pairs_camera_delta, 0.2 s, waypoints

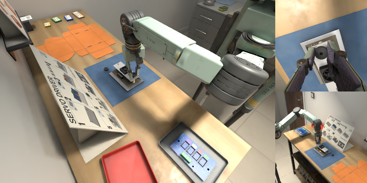R -20 -91 675, -1 63 78, -94 26 -22, 23. Base. Camera 564, 1 -62 -78

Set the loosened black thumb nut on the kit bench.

position x=+8 y=+14 z=-29 rotation rx=-0.1 ry=+6.9 rz=+8.6 grip=-4 | base forward=+0 left=+0 turn_left=+0.0
